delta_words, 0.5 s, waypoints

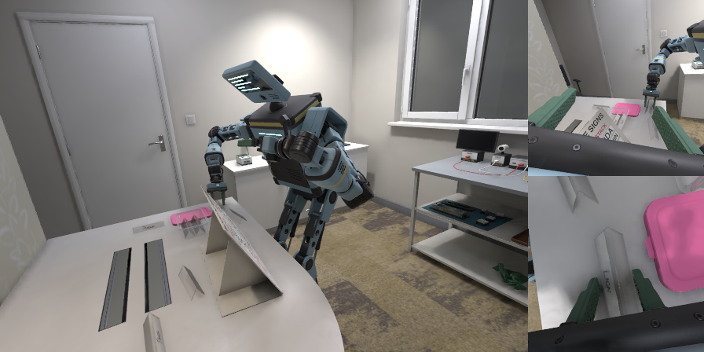R -307 561 1378, 8 89 -45, -91 -13 -41, 48. L -46 157 872, -72 7 69, 66 39 65, 110. Base. Camera 580, -2 29 96, 100 8 0

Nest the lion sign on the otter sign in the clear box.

R down 2 near 1 tipaway 0 close 7 L left 1 B500500500
